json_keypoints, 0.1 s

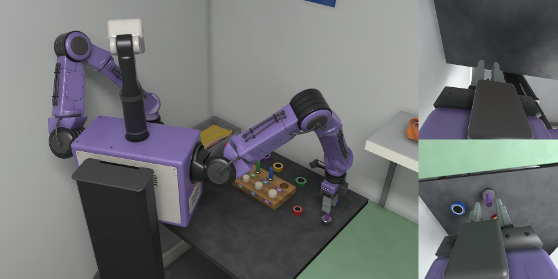R 316 -569 89, 0 0 -100, -92 40 0, 34. L 361 100 168, 0 0 -100, -48 -88 0, 20. Base. Camera -874 -492 1159, 79 24 -57, 28 -96 -2
{"right": {"points": [315.7, -568.9, 209.0, 340.8, -579.6, 89.0, 290.9, -558.1, 89.0]}, "left": {"points": [360.5, 100.2, 287.9, 351.1, 82.5, 167.8, 370.2, 117.9, 167.9]}, "base": [0.0, 0.0, 0.000]}

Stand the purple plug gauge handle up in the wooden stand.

{"right": {"points": [314.3, -569.3, 191.8, 339.5, -580.2, 71.8, 289.6, -558.5, 71.7]}, "left": {"points": [360.6, 100.0, 287.8, 351.2, 82.4, 167.8, 370.3, 117.7, 167.9]}}
